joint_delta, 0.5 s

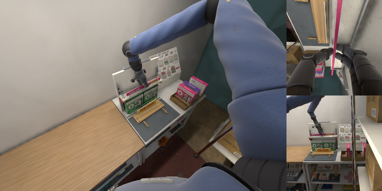R joints 110 21 -125 101 -73 -2 141, 815 -171 1152, 20 -28 -94, 90 44 6, 1, tips 0 -12 176, 15 11 178, -15 12 178. Torso joints 928. Base. Camera 138 -22 1744, 68 -14 -72, -20 -98 0

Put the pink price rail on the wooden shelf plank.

R497500499503503491499499t500516492i500487494m500487494 B500500500
